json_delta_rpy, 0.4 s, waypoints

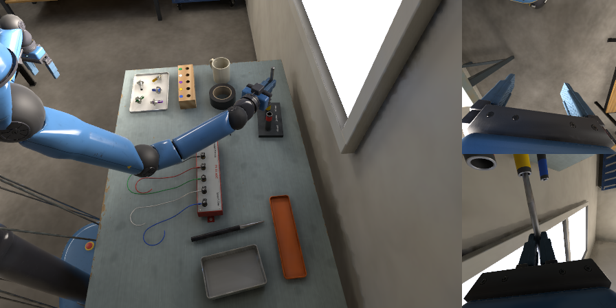R 636 -654 213, 93 -36 -10, 36 93 0, 11. L 589 306 122, 0 0 -100, 0 100 0, 94. Base. Camera -188 -728 976, 54 15 -83, 24 -97 -2

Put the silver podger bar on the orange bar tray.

{"right": {"position": {"x": -0.1, "y": -0.1, "z": 64.0}, "rotation": {"roll": 0.1, "pitch": -0.2, "yaw": 0.0}, "grip": 0.00}, "left": {"position": {"x": -0.3, "y": 0.4, "z": 0.0}}}
